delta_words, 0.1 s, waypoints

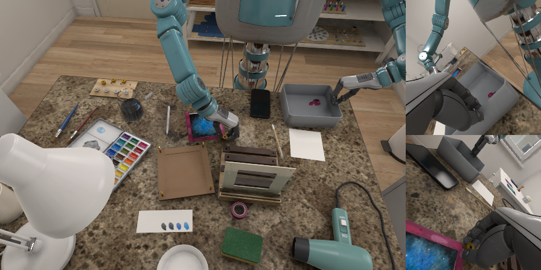R 74 657 492, 0 100 -5, 98 -1 -20, 7, tips 14 35 124, 24 55 125, 6 59 126. L 475 612 617, -18 98 3, 98 18 -11, 0, tips 15 -40 124, 21 -52 126, 3 -52 125. Base. Camera 672, 0 80 60, 100 0 0

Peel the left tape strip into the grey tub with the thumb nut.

R left 1 down 3 away 9 tipaway 1 cw 1 close 7t503517494i498493497m500491496 L right 0 tipaway 0t501475489i499519491m501506497 B500500500
